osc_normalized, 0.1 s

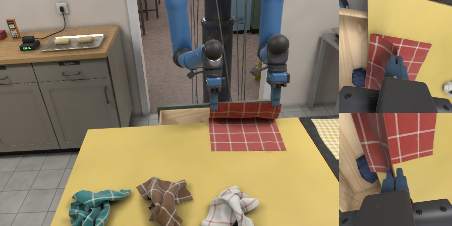R 462 -86 903, 24 0 -97, 97 -1 24, 6. L 473 151 912, 24 0 -97, 97 -1 24, 2. Base. Camera 1492 -210 1547, -84 -4 -54, -1 100 -7

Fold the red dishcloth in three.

[0.008, 0.004, -0.036, 0.006, 0.040, -0.027, 0.86, 0.027, 0.005, -0.040, 0.000, 0.040, -0.020, 1.00, 0.000, 0.000, 0.000]
